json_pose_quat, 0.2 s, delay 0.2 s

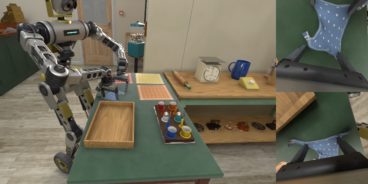R 344 43 15, -3 24 -97, -99 -13 0, 95. L 328 179 14, 2 -23 -97, -99 -11 1, 101. Base. Camera 909 -700 543, -38 80 -46, 89 45 4
{"right": {"position": [0.344, 0.043, 0.015], "rotation": [0.081, -0.746, 0.655, 0.092], "gripper": 0.095}, "left": {"position": [0.328, 0.179, 0.014], "rotation": [0.082, 0.740, -0.662, 0.085], "gripper": 0.101}, "base": [0.000, 0.000, 0.000]}

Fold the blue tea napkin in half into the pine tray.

{"right": {"position": [0.344, 0.033, -0.004], "rotation": [0.067, -0.747, 0.657, 0.081], "gripper": 0.096}, "left": {"position": [0.325, 0.188, -0.002], "rotation": [0.071, 0.741, -0.663, 0.078], "gripper": 0.102}}
